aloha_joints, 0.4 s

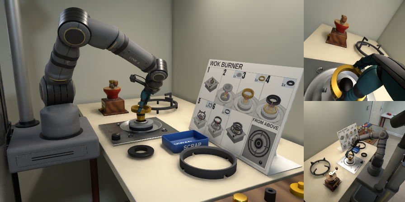R joints 81 38 74 117 10 56 -70, 377 25 960, -30 22 -93, 48 87 5, 76, tips 13 -9 104, 18 79 106, 3 80 105. Torso joints 542. Base. Camera 31 -932 1222, 37 90 -23, 92 -38 -1
[1.419, 0.661, 1.286, 2.049, 0.173, 0.980, -1.222, 0.94, 0.013, -0.009, 0.104, 0.018, 0.079, 0.106, 0.003, 0.080, 0.105, 0.542, 0.000, 0.000, 0.000]

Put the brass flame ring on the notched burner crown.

[1.395, 0.645, 1.272, 2.091, 0.149, 0.903, -1.226, 0.75, 0.015, 0.037, 0.104, 0.017, 0.049, 0.103, 0.004, 0.064, 0.104, 0.542, 0.000, 0.000, -0.001]
